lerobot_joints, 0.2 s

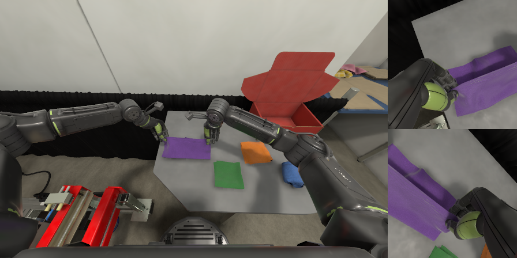R joints 63 25 -69 97 53 -94 62, 473 -68 855, -37 -1 -93, 93 2 -37, 0, tips 16 44 123, 21 56 126, 4 48 125, -13 47 122, -28 49 109. L joints 88 47 -104 97 88 -50 58, 487 139 860, -39 -37 -85, -92 7 39, 0, tips 14 -45 122, 22 -55 125, 4 -57 124, -13 -52 122, -28 -54 109. Torso joints 395. Base. Head 0 48. Camera 102 1 1363, 67 0 -74, 0 -100 0
{"right_j1.pos": 63.3, "right_j2.pos": 25.2, "right_j3.pos": -68.8, "right_j4.pos": 96.8, "right_j5.pos": 53.2, "right_j6.pos": -94.1, "right_j7.pos": 61.9, "right_grip.pos": 0, "right_thumb_x.pos": 16.3, "right_thumb_y.pos": 43.8, "right_thumb_z.pos": 122.6, "right_index_x.pos": 20.8, "right_index_y.pos": 55.9, "right_index_z.pos": 125.8, "right_middle_x.pos": 4.1, "right_middle_y.pos": 47.8, "right_middle_z.pos": 125.2, "right_ring_x.pos": -12.6, "right_ring_y.pos": 47.1, "right_ring_z.pos": 121.7, "right_little_x.pos": -27.9, "right_little_y.pos": 48.8, "right_little_z.pos": 109.5, "left_j1.pos": 88.1, "left_j2.pos": 46.9, "left_j3.pos": -104.4, "left_j4.pos": 97.5, "left_j5.pos": 87.9, "left_j6.pos": -50.2, "left_j7.pos": 58.1, "left_grip.pos": 0, "left_thumb_x.pos": 14.4, "left_thumb_y.pos": -45.1, "left_thumb_z.pos": 121.6, "left_index_x.pos": 21.6, "left_index_y.pos": -54.8, "left_index_z.pos": 124.7, "left_middle_x.pos": 4.1, "left_middle_y.pos": -56.9, "left_middle_z.pos": 124.3, "left_ring_x.pos": -12.6, "left_ring_y.pos": -52.0, "left_ring_z.pos": 121.8, "left_little_x.pos": -28.0, "left_little_y.pos": -54.2, "left_little_z.pos": 109.4, "t1.pos": 395.5, "forward.pos": 0.0, "left.pos": 0.0, "turn_left.pos": 0.0, "pan.pos": -0.1, "tilt.pos": 47.9}

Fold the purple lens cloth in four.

{"right_j1.pos": 63.7, "right_j2.pos": 22.6, "right_j3.pos": -68.5, "right_j4.pos": 88.3, "right_j5.pos": 56.6, "right_j6.pos": -93.6, "right_j7.pos": 57.5, "right_grip.pos": 0, "right_thumb_x.pos": 16.8, "right_thumb_y.pos": 53.9, "right_thumb_z.pos": 118.7, "right_index_x.pos": 20.3, "right_index_y.pos": 47.4, "right_index_z.pos": 122.6, "right_middle_x.pos": 4.7, "right_middle_y.pos": 44.0, "right_middle_z.pos": 123.0, "right_ring_x.pos": -12.6, "right_ring_y.pos": 47.1, "right_ring_z.pos": 121.7, "right_little_x.pos": -27.8, "right_little_y.pos": 48.8, "right_little_z.pos": 109.5, "left_j1.pos": 85.9, "left_j2.pos": 42.7, "left_j3.pos": -103.1, "left_j4.pos": 88.5, "left_j5.pos": 94.9, "left_j6.pos": -53.3, "left_j7.pos": 51.9, "left_grip.pos": 0, "left_thumb_x.pos": 16.1, "left_thumb_y.pos": -52.2, "left_thumb_z.pos": 118.8, "left_index_x.pos": 20.8, "left_index_y.pos": -47.8, "left_index_z.pos": 122.0, "left_middle_x.pos": 4.3, "left_middle_y.pos": -54.7, "left_middle_z.pos": 123.4, "left_ring_x.pos": -12.6, "left_ring_y.pos": -52.8, "left_ring_z.pos": 121.8, "left_little_x.pos": -27.9, "left_little_y.pos": -54.2, "left_little_z.pos": 109.4, "t1.pos": 397.2, "forward.pos": 0.0, "left.pos": 0.0, "turn_left.pos": 0.0, "pan.pos": -0.1, "tilt.pos": 47.9}
